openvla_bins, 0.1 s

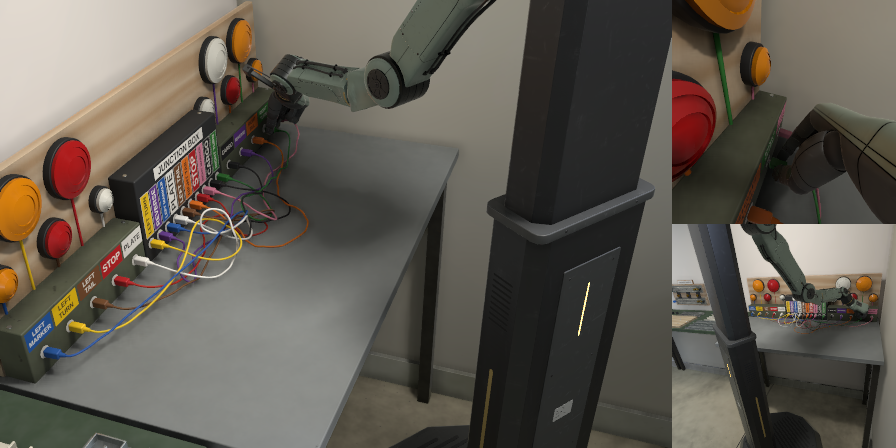R -160 -248 1941, -39 67 63, 39 -50 78, 0, tips 19 44 148, 21 71 150, 8 54 76, -13 52 67. Base. Camera 880, -1 -84 -54

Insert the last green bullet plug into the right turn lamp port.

127 128 128 128 128 128 0 128 128 128 128 128 128 128 128 128 128 128 128 128 128 128
